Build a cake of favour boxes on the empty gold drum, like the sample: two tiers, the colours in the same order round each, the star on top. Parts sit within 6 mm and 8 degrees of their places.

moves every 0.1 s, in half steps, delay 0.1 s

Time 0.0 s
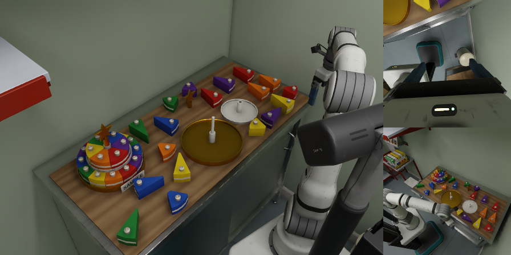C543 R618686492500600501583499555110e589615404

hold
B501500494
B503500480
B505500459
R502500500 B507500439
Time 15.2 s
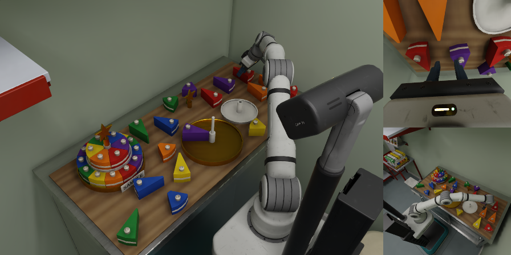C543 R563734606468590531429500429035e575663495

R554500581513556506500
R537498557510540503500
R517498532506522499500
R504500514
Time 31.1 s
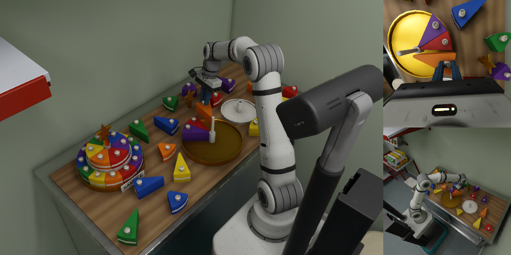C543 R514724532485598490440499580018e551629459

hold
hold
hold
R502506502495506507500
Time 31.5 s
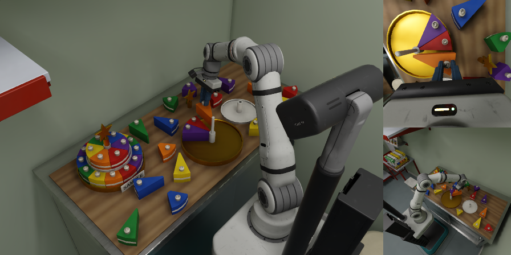C543 R513725532485598490440499580018e551629459

R504516501490510512500
R504528501491508509500
R502534498
R501536494
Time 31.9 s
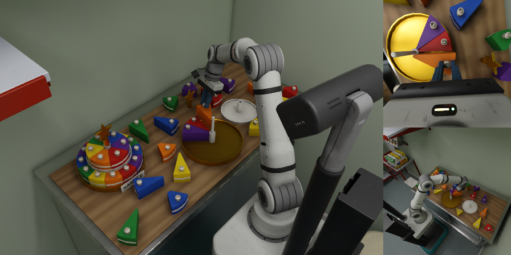C543 R514729533479597486444500583018e552630462

R501534492
R501530492
R501526492
R501526496
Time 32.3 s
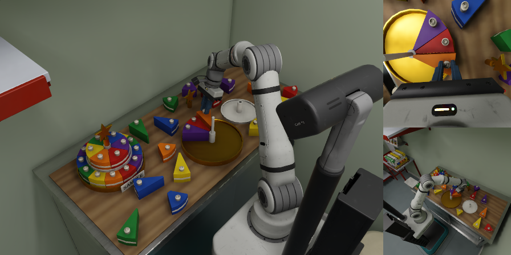C543 R514736531479597486444500583018e551632464

R500526498
R500518500
R500508500
hold
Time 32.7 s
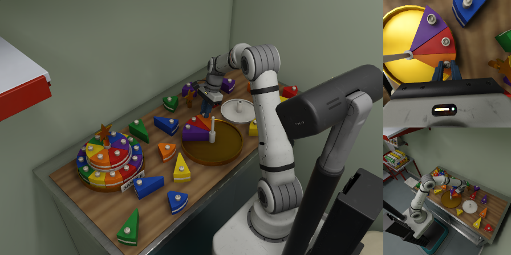C543 R514740531479597486444500583018e551633465

hold
R500502500500500500510
R502502500500500500508
hold
hold
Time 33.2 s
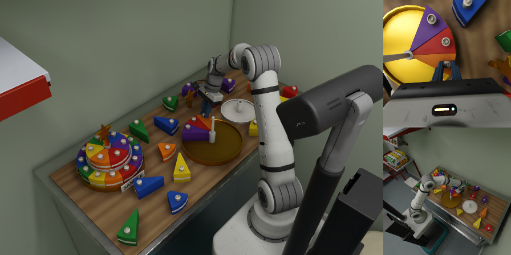C543 R514740531478597486444500583019e551633465

R500500500
hold
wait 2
R500492500
R500482500
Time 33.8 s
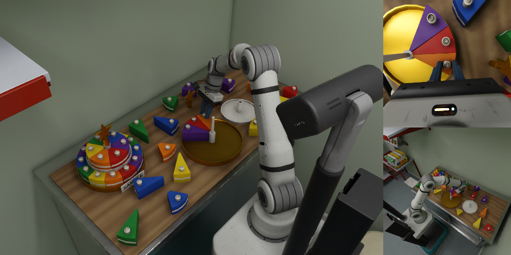C543 R514740531479597486444500583026e551633465

R504468501500502500500
R513464504500508500509
R536474511502520498500
R563488517503534495500
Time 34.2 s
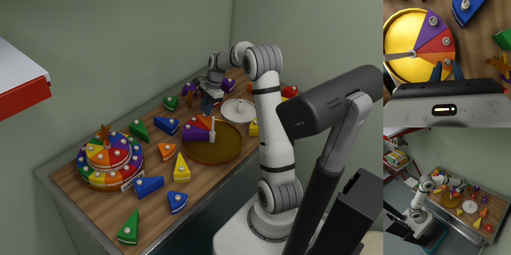C543 R515735531478597486446500584026e552631463

R593498525503548493500
R612500532503560492500
R623500537503566490500
R625500536501568490500
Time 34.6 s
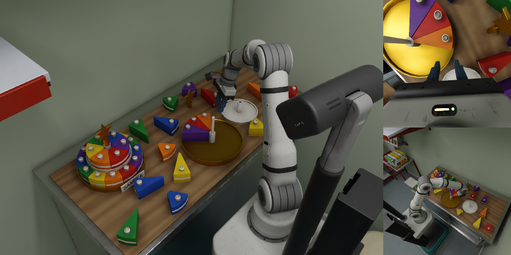C543 R533734536479598495476500597035e559629461

R626500534499570490500
R627502536499570490500
R627502536498570488500
R627500536496568488500
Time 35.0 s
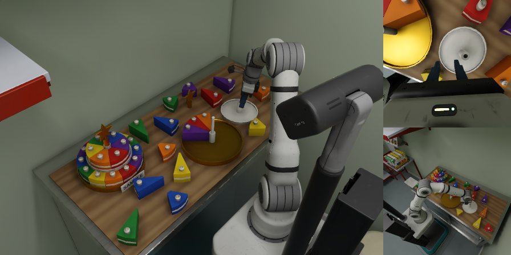C543 R559734544486599504526500597035e568629462

R627498536495568491500
R627500538495568493500
R625500538495568493500
R622500535493568493500
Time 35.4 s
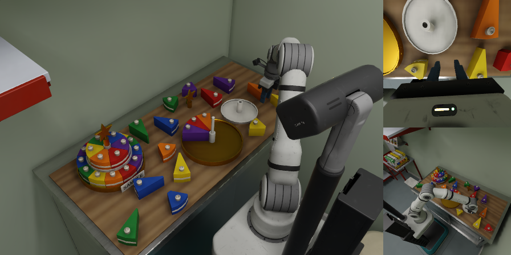C543 R586734552494600505569500572035e577632467

R610500531493560493500
R591502525493550495500
R559504518495534497500
R534506511498518498500
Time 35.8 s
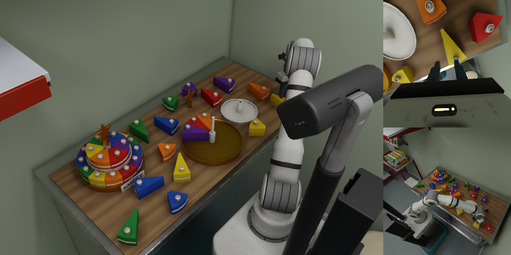C543 R608734558499600502593500536035e586640474

R513506504
R502506502500502500500
hold
hold
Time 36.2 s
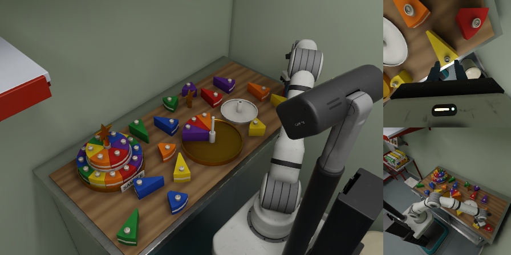C543 R613735560500600500596500528035e589642477

hold
hold
R500512498
R500526498
R500536500
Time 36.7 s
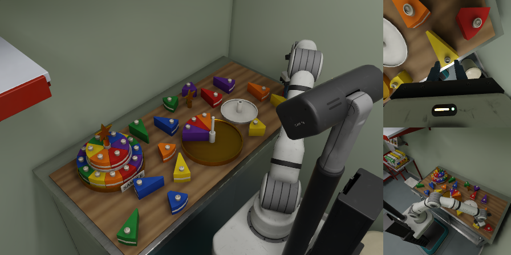C543 R613737560500600501596500528035e589643477

R500534500502502500494
R500526500
R500516500500500500500
hold
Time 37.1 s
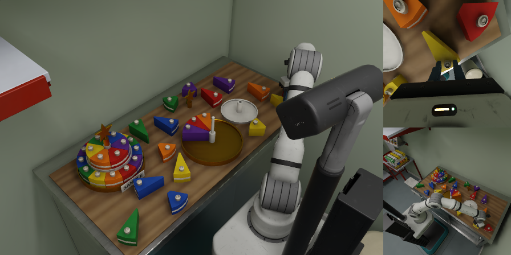C543 R613743560500600501596499528029e589644478

hold
hold
R500498500500500500486
R500500500
hold
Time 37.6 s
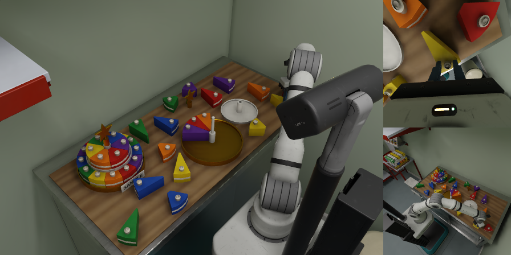C543 R613744560500600501596500528029e589645479

hold
hold
hold
hold
hold
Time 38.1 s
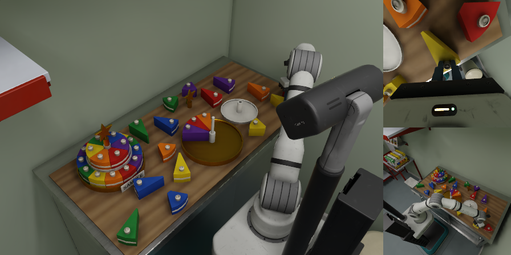C543 R613744560500600501596500528018e589645479

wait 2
R500496500
R496492499500498500500
R483478494500488500500
R466464489500476500500
R439448481500458500500
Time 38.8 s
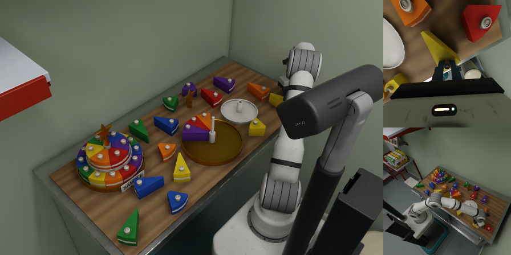C543 R610741559500600501594500533018e588644478

R415438472500440500500
R396434467500426500500
R388438464500420500500
R386454464498418500500
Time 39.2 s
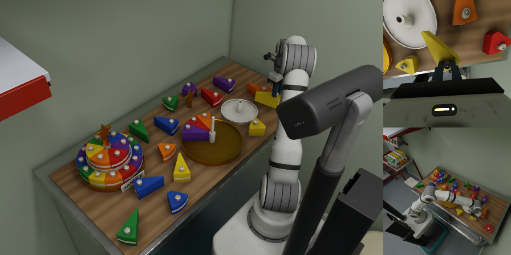C543 R592728553500600501570499571018e580635469

R386468464498418500500
R386482464498418500500
R384492464500418502500
R384498464500416502500
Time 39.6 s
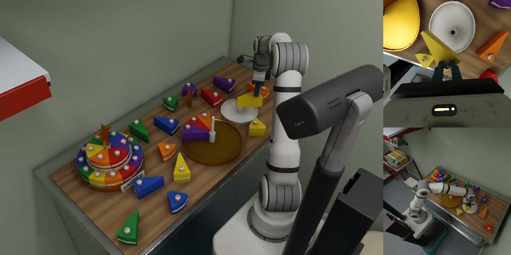C543 R568722545501600501518499598018e570628461

R386500464500416500500
R386498466500418500500
R388498466498422502500
R403498470498430502500
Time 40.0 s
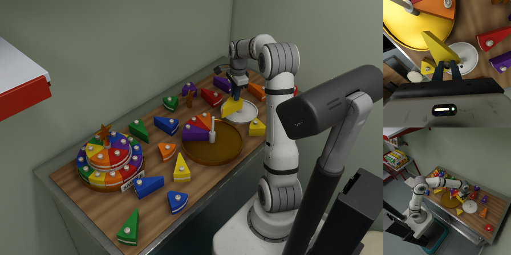C543 R544722538500600501459499591018e561625455

R420500475500442502500
R447500483500460500500
R470502490500478500500
R490510497
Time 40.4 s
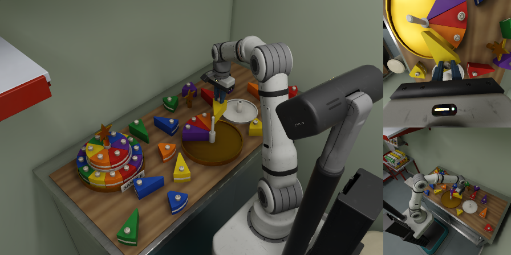C543 R529722533500600501429500570018e555625453

R498516498
R502514500
R500508500
hold
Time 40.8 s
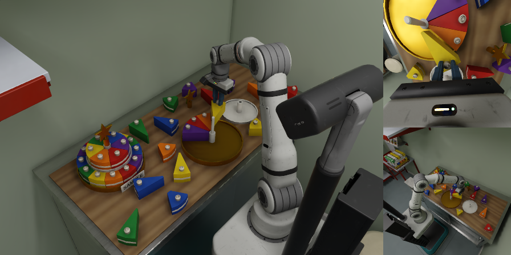C543 R528725533500600501428499569018e554625453

R500500500
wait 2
R502508500498500498500
R504516499496498499500
R502528498
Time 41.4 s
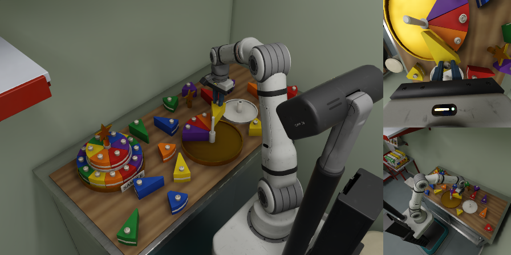C543 R529726533500600500428500569018e554625454

R502534498
R499536494
R497534492
R495530491
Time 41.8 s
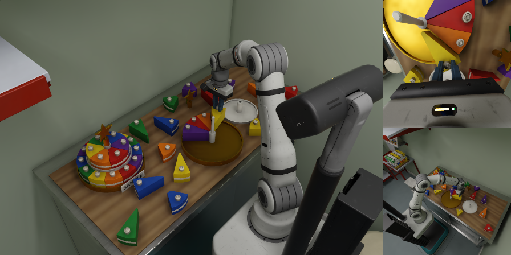C543 R529733532500600499427501569018e553627457

R497526492
R499526496
R500524498
R500518500
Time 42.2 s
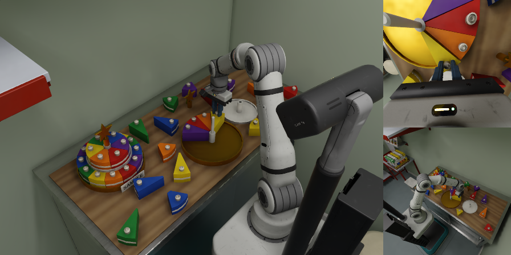C543 R528739531500600499427501569018e552628459

R500508500
R500502500
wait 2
R500500500500500498510
R500500500500500500508
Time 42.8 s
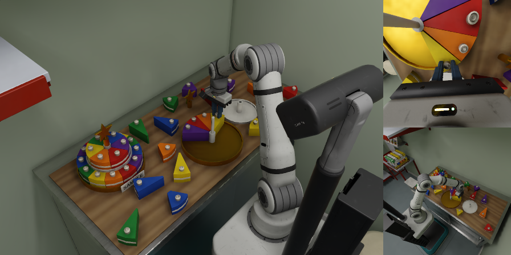C543 R528741531501600499427501569018e552629460

hold
hold
hold
R500500500
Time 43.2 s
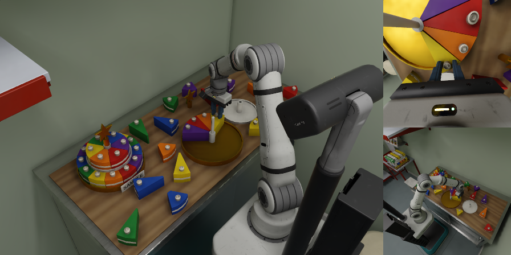C543 R528741531501600499427501569026e552629460

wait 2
R500492500
R498482500
R490468499500504500500
R477462497500508500509
R451472495500518500500
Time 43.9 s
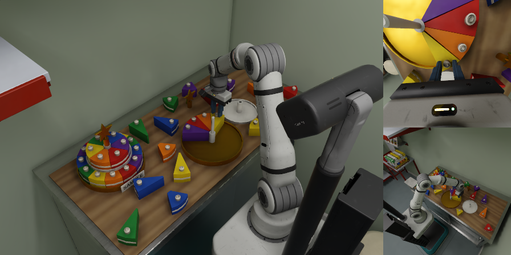C543 R527737531501600499428501569026e552628458

R424488493500526500500
R408498491500532498500
R404500490502534500500
R404500490502534500500
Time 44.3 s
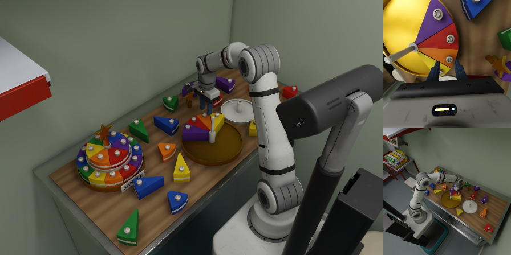C543 R513734530501600499441501581035e547629457

R404500490500532502500
R402502490500532500500
R402502492500534500500
R404500490502534502500
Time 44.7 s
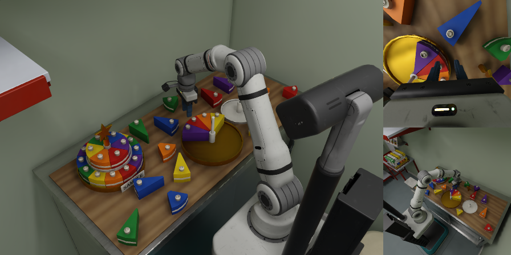C543 R493734528501600500462501592035e537632459

R404500492502534502500
R404498490500534502500
R404500490500534500500
R404500490500534500500
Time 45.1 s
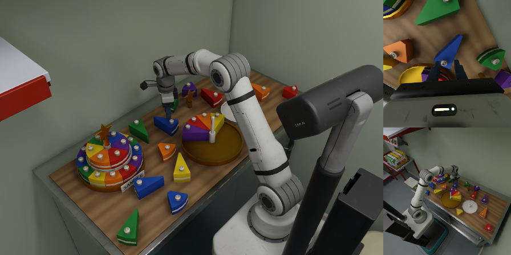C543 R473734526500600500486500599035e527638460

R404500490500534502500
R404500492500532502500
R408500491502530502500
R428502492502524502500
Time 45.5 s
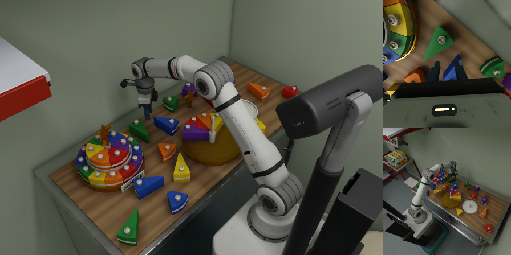C543 R452734523500600500510500600035e516647462

R453504495500518500500
R478506499
hold
R500502500500500502500
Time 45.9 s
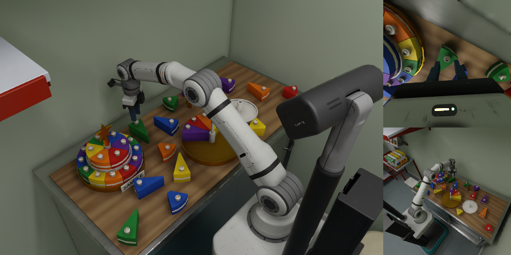C543 R441735522500600500523500597035e509654463

hold
hold
hold
R502512500
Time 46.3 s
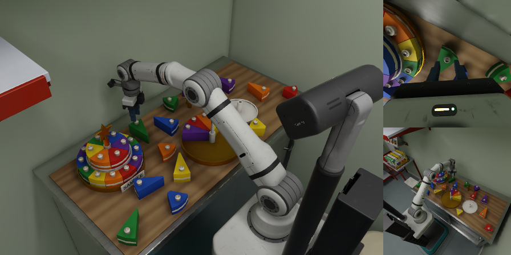C543 R441735522500600500523500597035e509654463

R502526500
R502536500
R502536500502500500494
R502526500
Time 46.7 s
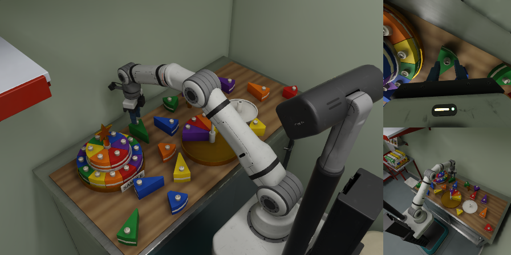C543 R441740522500600500523500597035e508655463

R500514498
R500506500
hold
hold
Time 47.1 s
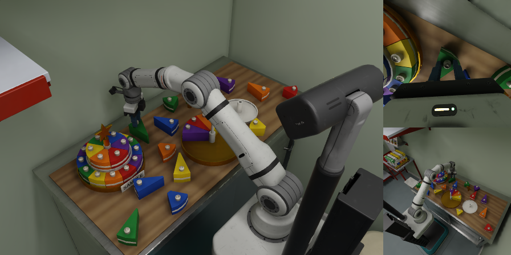C543 R441744522500600501523499597029e508655463

R500498500500500500486
hold
hold
hold
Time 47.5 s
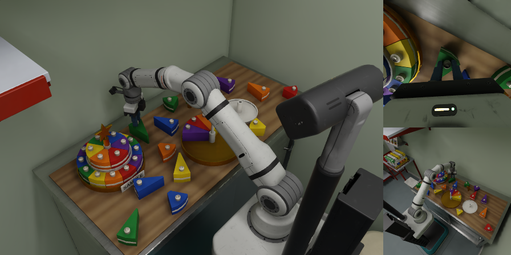C543 R441744522500600501523499597019e508655464

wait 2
R500494500500500500497
R502484500
R510460501500504500500
R522440501500508500500
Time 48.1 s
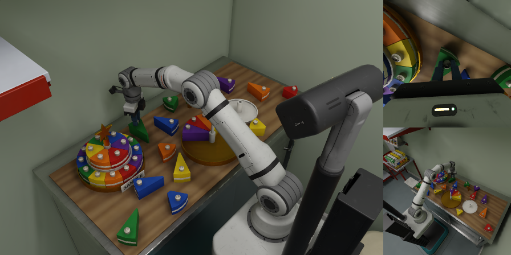C543 R441742522500600501523499597018e508655463

R545426504500516500500
R568426508498526500500
R585434514498532500500
R592448521500536500500
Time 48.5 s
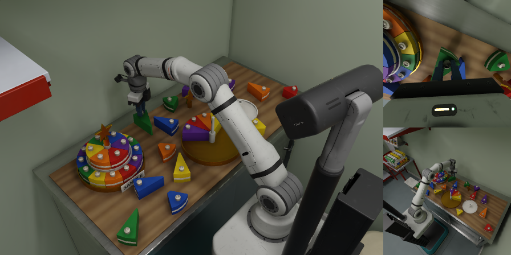C543 R450729523500600501534499594018e515646461

R593470525500538500500
R593486527500538500500
R593496531500538500500
R593498531500538498500
